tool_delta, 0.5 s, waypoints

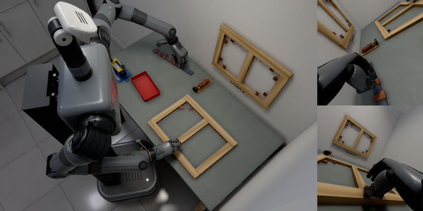R 27 1181 430, 56 74 38, 76 -64 11, 24, tips 17 27 124, 25 67 124, 6 67 124, -13 40 67. L 73 1170 972, -1 100 -1, -79 0 61, 23, tips 17 -27 123, 25 -67 124, 6 -67 125, -13 -40 67. Base. Camera 1226, -4 87 49, 100 5 0

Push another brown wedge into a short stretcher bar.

R498497503500500500513t499488501i500500500m500500500r500500500 L498500509500500500502t500502500i500499500m500499500r500500500 B500500500
